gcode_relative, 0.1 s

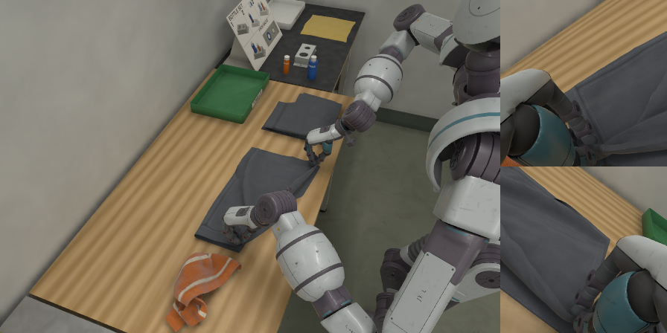R 453 -209 48, 1 0 -100, 100 0 1, 0, tips 20 51 152, 32 64 155, 4 63 153. L 586 214 48, 1 -1 -100, -100 1 -1, 0, tips 23 -49 152, 33 -68 155, 7 -64 153. Base. Camera 275 949 1136, 25 -67 -70, -94 -35 0

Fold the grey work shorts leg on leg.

T1 G91 G1 X4.7 Y0.4 Z10.5
T2 G91 G1 X2.9 Y0.4 Z7.0
